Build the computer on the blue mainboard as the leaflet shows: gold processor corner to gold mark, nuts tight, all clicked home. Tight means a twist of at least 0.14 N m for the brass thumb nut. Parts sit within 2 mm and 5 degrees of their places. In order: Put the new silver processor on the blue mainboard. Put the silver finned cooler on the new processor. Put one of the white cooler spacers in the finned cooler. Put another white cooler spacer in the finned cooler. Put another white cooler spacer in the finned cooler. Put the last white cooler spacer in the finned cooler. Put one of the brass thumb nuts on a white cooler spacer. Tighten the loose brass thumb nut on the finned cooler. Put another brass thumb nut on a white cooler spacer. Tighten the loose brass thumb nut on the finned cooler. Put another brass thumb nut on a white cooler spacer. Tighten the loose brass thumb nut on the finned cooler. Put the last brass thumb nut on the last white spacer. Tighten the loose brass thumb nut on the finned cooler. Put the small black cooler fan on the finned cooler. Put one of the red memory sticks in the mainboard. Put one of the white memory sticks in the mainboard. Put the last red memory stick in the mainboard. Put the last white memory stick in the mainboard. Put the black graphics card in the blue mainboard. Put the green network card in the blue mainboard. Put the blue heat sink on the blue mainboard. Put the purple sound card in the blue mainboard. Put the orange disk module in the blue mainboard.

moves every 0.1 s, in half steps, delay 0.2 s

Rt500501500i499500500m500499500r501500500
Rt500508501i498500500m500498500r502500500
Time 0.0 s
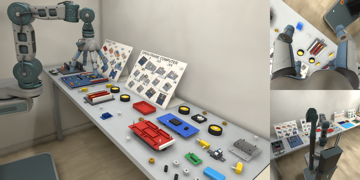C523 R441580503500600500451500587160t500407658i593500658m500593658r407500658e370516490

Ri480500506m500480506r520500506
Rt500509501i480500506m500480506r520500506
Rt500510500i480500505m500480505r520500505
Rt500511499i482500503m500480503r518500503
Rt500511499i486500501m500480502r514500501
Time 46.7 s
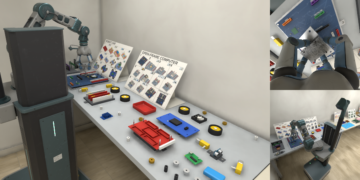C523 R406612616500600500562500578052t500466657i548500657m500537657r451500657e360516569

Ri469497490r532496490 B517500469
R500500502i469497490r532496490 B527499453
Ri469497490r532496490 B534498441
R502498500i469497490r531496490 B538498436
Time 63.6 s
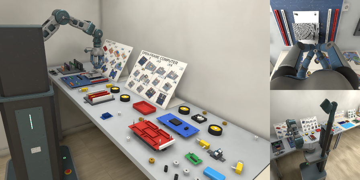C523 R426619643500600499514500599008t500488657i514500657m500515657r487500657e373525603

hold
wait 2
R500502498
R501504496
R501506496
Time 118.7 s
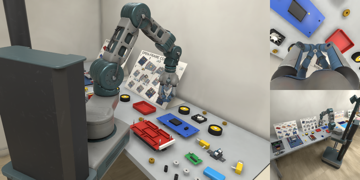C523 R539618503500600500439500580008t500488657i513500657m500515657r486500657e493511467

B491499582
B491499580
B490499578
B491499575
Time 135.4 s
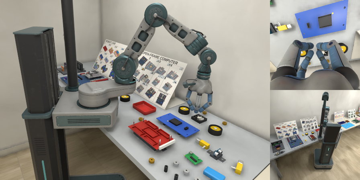C523 R585615469499600499532501595019t500481657i519500657m500519657r481500657e527513477

R612510521500484498500
R604508519500484498500
R585508515501488496500
R562506511501492496500
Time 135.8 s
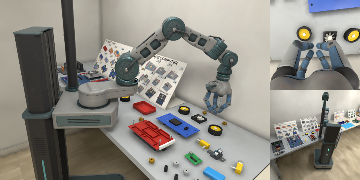C523 R610617474498600499520501598019t500481657i519500657m500519657r481500657e545528476

R539502506502494498500
R521500505
R510500500
hold
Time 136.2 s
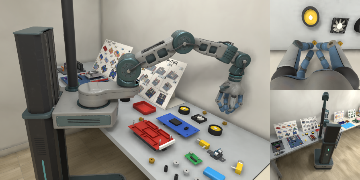C523 R622618476499600500514500599019t500481657i519500657m500519657r481500657e552538475

hold
hold
R498492498
R493482495
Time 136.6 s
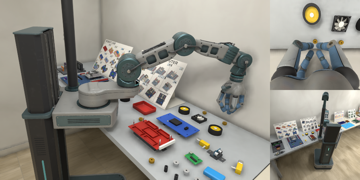C523 R622618476500600500514500599019t500481657i519500657m500519657r481500657e552538475

R489472492
R488466490500498498500
R491472491
R493484495
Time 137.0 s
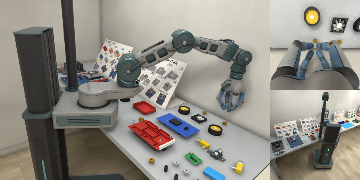C523 R621614475500600500514500599019t500481657i519500657m500519657r481500657e550535474

R497494496
R500498498
hold
hold
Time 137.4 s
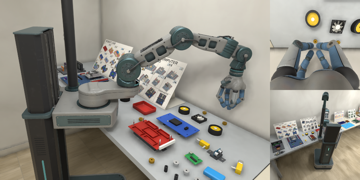C523 R620611474501600500513500599019t500481657i519500657m500519657r481500657e548532474

R502510502t500493500i507500500m500506500r493500500
R503522504t500492500i508500500m500508500r491500500
R507542507
R512558510498500502500
R512576510
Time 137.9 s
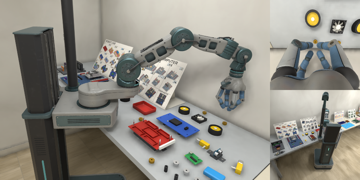C523 R620614474501600500513500599031t500475657i525500657m500524657r475500657e550534474

R509584509500502500500t500499500
R505572505e515540508
R503554504
R500534502
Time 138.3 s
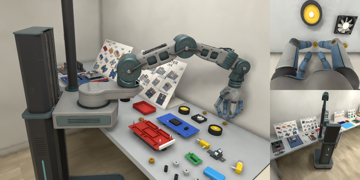C523 R622630476499600500514501599035t500473657i527500657m500527657r472500657e554544475

R500518500
R500506500
R500502500
hold
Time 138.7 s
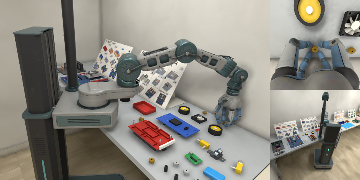C523 R623637477500600500514500599036t500472657i527500657m500527657r472500657e555546476

hold
R500500500
Rt500504500i496500500m500496500r504500500
hold
Rt500505500
Rt500505500i496500500m500496500r504500500
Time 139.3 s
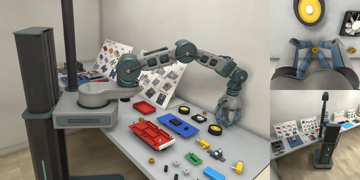C523 R623637477500600500514500599033t500474657i526500657m500526657r474500657e555546476

Rt500505500i496500500m500496500r504500500
Rt500505500i496500500m500496500r504500500
Rt500505500i496500500m500496500r504500500
Rt500505500i496500500m500496500r504500500
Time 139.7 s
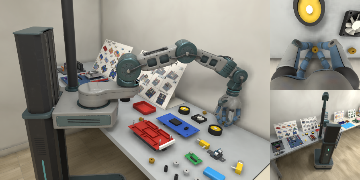C523 R623637477500600500514500599022t500480657i521500657m500521657r478500657e555546476

Rt500499500i496500500m500501500r504500500
Rt500504498i495500498m500494498r505500498
Rt500511494i485500492m500484491r515500492
Rt500517491i477500486m500474486r524500486
R500498500t500518490i475500484m500473484r525500484
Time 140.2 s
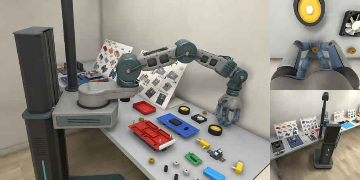C523 R623637477500600500514500599020t500482658i519500658m500521658r481500658e555546476

R500488500t500516491i476500485r524500485
R500476500r524500485
R498454500
R496438501500496500500
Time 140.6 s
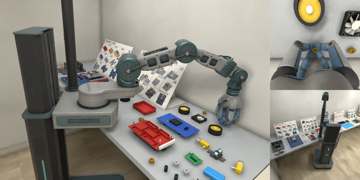C523 R623636477500600500514500599015t500485656i517500656m500519657r482500657e555546476

R482438503500490500500
R466450503500482500500
R442466507500468502500
R422480508500458502500
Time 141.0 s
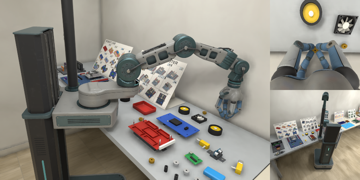C523 R620624477500600500509500600015t500485656i517500656m500519657r483500656e550535476

R408486510500452500500
R403486511498448500500
R401486511498446502500
R403488511501446504500
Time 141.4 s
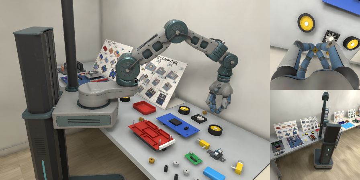C523 R603619479501600500477500597015t500485656i517500656m500519657r483500656e536519479

R403488511501446504500e429456513
R400488509498448502500
R401488513498448502500
R403488511500448502500
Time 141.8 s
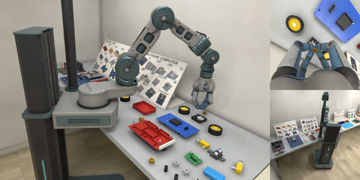C523 R585617481500600500445500583015t500485656i517500656m500519657r483500656e525511480

R408490510500450502500
R414490509500454502500
R432492506498464502500
R452494503498474502500
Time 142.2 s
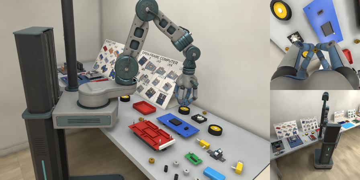C523 R562614484501600500415501552015t500485656i517500656m500519657r483500656e503503482

R470496505500482502500
R482498503500490502500t500514492i477501485m500473483r524501485
Ri477501485r524501485
R498500500500500502500i477501485r524501485
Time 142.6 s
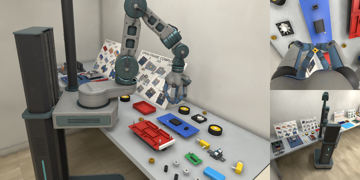C523 R552613485501600500407501536015t500485656i517500656m500519657r483500656e496502482

Ri477502486r524502486
Ri477502486r524502485
Ri477502486r524502485
Ri477502486r524502485 B500500504
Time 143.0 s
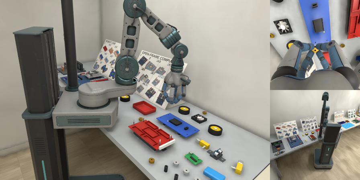C523 R551613485500600500406500535015t500484656i517500656m500519657r483500656e496502482

Ri477502486r524502485 B499500512
Ri477502486r524502485 B498500522
Ri477502486r524502485 B497500531
Rt500514493i477502486r524502485 B496500539
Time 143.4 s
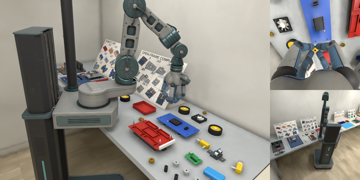C523 R550613489500600500405500532015t500484656i517500656m500519657r483500656e495502484

R500500502i477502486r524502485 B496500547
R498498502i477502486r524502485 B495500553
Ri477502486r524502485 B495500559
Ri477502486r524502485 B494500565
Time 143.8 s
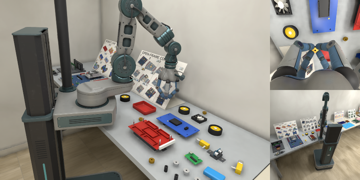C523 R545613502500600500402500521015t500484656i517500656m500518657r483500656e491502489

Ri477502486r524502485 B494500570
Ri477502486r524502485 B493500574
R500500500500498500500i477502486r524502485 B493499577
Ri477502486r524502485 B493499580
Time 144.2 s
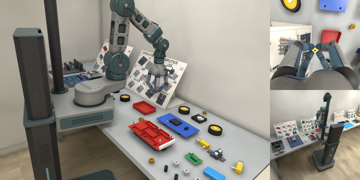C523 R529613525500600500400500498015t500484656i517500656m500518657r483500656e479502500

Ri477502486r524502485 B493499581
R500500500i477502486r524502485 B492499580
Ri477502486r524502485 B492499580
Ri477502486r524502485 B493499578
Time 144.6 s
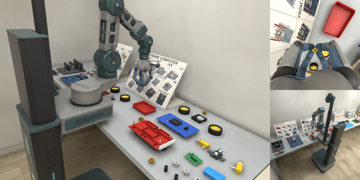C523 R507613544500600499404500472015t500484656i517500656m500518657r483500656e465502508

Ri477502486r524502485 B493499575
Ri477502486r524502485 B494499571
Ri477502486r524502485 B494499567
Ri477502486r524502485 B494500562
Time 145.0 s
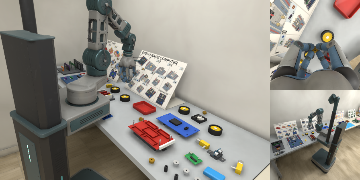C523 R483613557500600500413500451015t500484656i517500656m500518657r483500656e450502512

Ri477502486r524502485 B495500555
Ri477502486r524502485 B496500548
Ri477502486r524502485 B496500541
R502500500i477502486r524502485 B497500534
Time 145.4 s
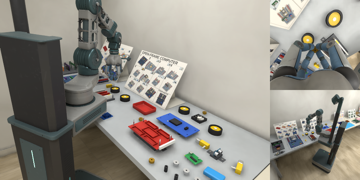C523 R463613563500600500423500436015t500484656i517500656m500518657r483500656e438502513

Ri477502486r524502485 B498500525
Ri477502486r524502485 B499500516
R502500500500502500500i477502486r524502485 B499500508
Ri477502486m500473483r524502485 B506500502
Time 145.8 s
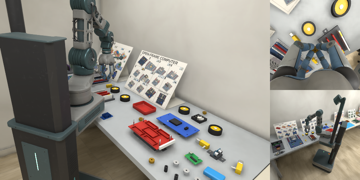C523 R454613565500600500428500430015t500484656i517500656m500518657r483500656e433502513

Ri477502486r524502485 B520500499
Ri477503486r524502485 B534500499
Ri477503486r524503485 B541500500
Ri477503486r524503485 B538500500
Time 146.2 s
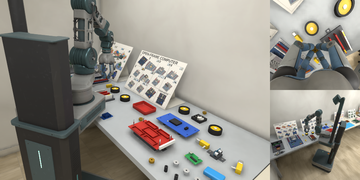C523 R456613572500600500428500431015t500484656i517500656m500518657r483500656e435502520

Ri477503486r524503485 B525500500
Rt500514493i477503486r524503485 B510500501
Ri477503486r524503485
Ri477503486r524503485
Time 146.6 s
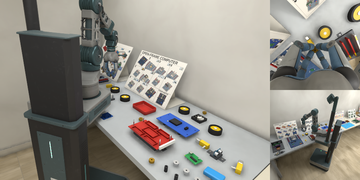C523 R460613584500600499428500431015t500484656i517500656m500518657r483500656e439502531

Ri477503486r524503485
Ri477503487r524503485
Ri477503487r524503485
Ri477503487r524503485
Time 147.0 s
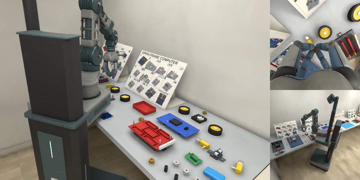C523 R459613583500600500428500431015t500484656i517500656m500518657r483500656e439502531

Ri477503486r524503485
Ri476503486r524503485
Ri476503486r524503485
Ri476503486r524503485
R497500507i476503486r524503485
R490500516500498500500i476503486r524503485
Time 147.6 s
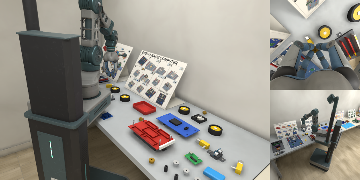C523 R459613583500600500428500431015t500484657i517500656m500518656r483500656e439502531

R481502535500494500500i476503486r524503485
R470504555500492500500i476503486r524503485
R459504575500490500500i476503486r524503485
R447504593500488500500i476503486r524503485
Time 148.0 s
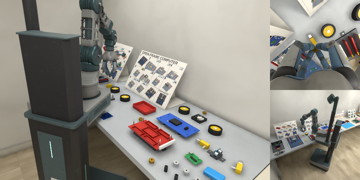C523 R457613589500600499430500429015t500484657i517500656m500518656r483500656e439502534

R443506602502486500500i476503486r524503485
R441508606502484502500i476503486r524503485
R441506606502484502500i476503486r524503485
R441506606502486500500i476503486r524503485
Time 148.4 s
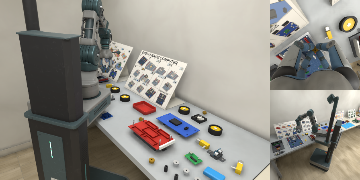C523 R444614612500600499438499422015t500484657i517500656m500518656r483500656e436508553

R443506602502486500500i476503486r524503485
R448506595502486502500i476503486r524503485
R457510579502490502500i476503486r524503485
R469514559502492500500i476503485r524503485
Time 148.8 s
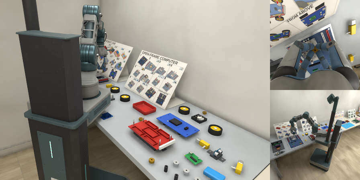C523 R433616631500600499446499416015t500484657i517500656m500518656r483500656e433516566

R479514538i476503485r524503485
R491510522502498502500i476503485r524503485
R497506509i476503486r524503485
Ri476503486r524503485
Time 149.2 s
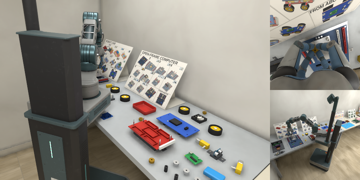C523 R426619643500600499450499413015t500484657i517500656m500518656r483500656e430526577

R502500500502500500500i476503486r524503485
Ri476503486r524503485
Ri476503486r524503485
Ri476503486r524503485
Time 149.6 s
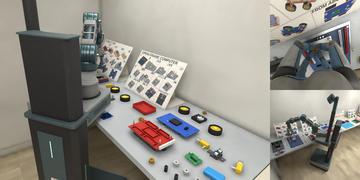C523 R427619643500600500450500413015t500484657i517500656m500518656r483500656e430526577

Ri476503485r524503485
Ri476503485r524503485
Ri476503485r524503485
R498502500500486500500i476503486r524503485
R498508500500466500500i476503486r524503485
R498512500500470500500i476503485r524503485
R500512500500486500500i476503485r524503485
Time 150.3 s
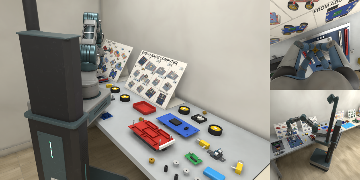C523 R426620643500600500461500408015t500484657i517500656m500518656r483500656e430526577

R500510498i476503485r524503485
R500506498i476503485r524503485
R500506500i476503485r524503485
R500506500i476503485r524503485
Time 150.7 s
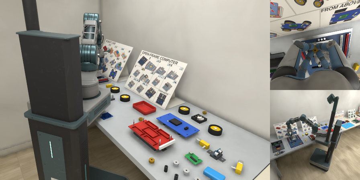C523 R426622643500600500467500406015t500484657i517500656m500518656r483500656e430527577

R500506500i476503485r524503485
R500504502i476503485m501473483r524503485
R500504502t500513493i476503485m501473483r524503485
Ri476503485m501473483r524503485
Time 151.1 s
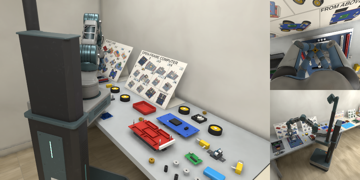C523 R426623643500600500467500406015t500484656i517500656m500518656r483500656e430527578

Ri476503485m501473483r524503485
Ri476503485m501473483r524503485
Ri476503485m501473483r524503485
Ri476503485m501473483r524503485
Ri476503485m501473483r524503485
Ri476503485m501473483r524503485
R500504502500502500500i476503485m501473483r524503485
R500502500500520500500i476503485m501473483r524503485
R498500498500548500500i476503485m501473483r524503485
R498498498500578500500i476503485m501473483r524503485
R498498498500600500500i476503485m501474483r524503485e484502498
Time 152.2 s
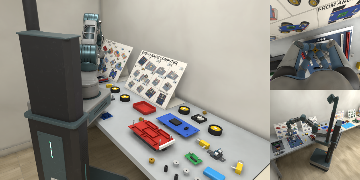C523 R426623643500600500457500410015t500484656i517500656m500518656r483500656e430527578

R498500500500610500500i476503485m501474483r524503485
R498500500500614500500i476503485m501474483r524503485
R500498500500614500500i476503485m501474484r523503485
R500498500500614500500i476503485m501474484r523503485
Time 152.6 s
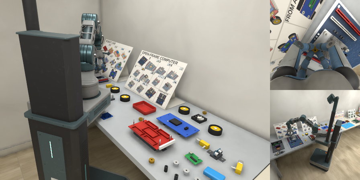C523 R426623643500600500404500473015t500484657i517500656m500517656r483500656e427528577

R500500500500614500500i476503485m501475484r523503485
R500500500500614500500i476503485m501475484r523503485
R500498500500616500500i476503485m501475485r523503486e486510498
R500498502500616500500i476503485m501475485r523503486
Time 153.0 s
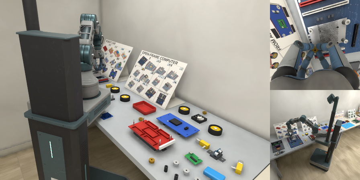C523 R426623643500600500411500546015t500484657i517500656m500517656r483500656e426528577

R500500502500614500500i476503485m501475485r523503486
R500500502500614500500i476503485m501475485r523503486
R500498500502614500500i476502485m501475485r523502486
R500498500502614500500i476502485m501475485r523502486
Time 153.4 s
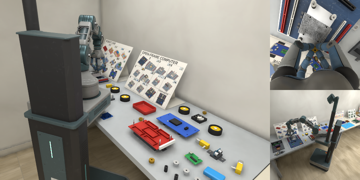C523 R426623643500600499476501597015t500484657i517500656m500517656r483500656e423530577

R500500500500614500500i476502485m501475485r523502486
R500500502500614500500i476502485m501475485r523502486
R500498500502614500500i476502485m501475485r523502486
R502498500502616500500i476502485m502475485r523502486e491508495
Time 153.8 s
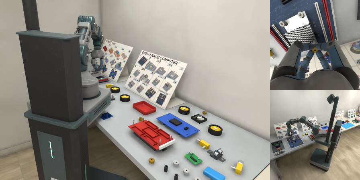C523 R426623643500600499566501575015t500484657i517500656m500517656r483500656e422531576

R502500500500616500500i476502485m502475485r523502486
R500500500500614500500i476502485m502475485r523502486
R500498500500614500500i476502485m502475485r523502486
R500498500500614500500i476502485m502475485r523502486
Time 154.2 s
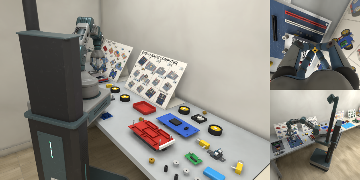C523 R426623643500600500600500499015t500484657i517500656m500517656r483500656e421533576

R500500500500614498500i476502485m502475485r523502486
R500498500500614498500i476502485m502475485r523502486e491508495
R500498498500600500500i476502485m502475485r523502486
R500500498502582500500i476502485m502475485r523502486
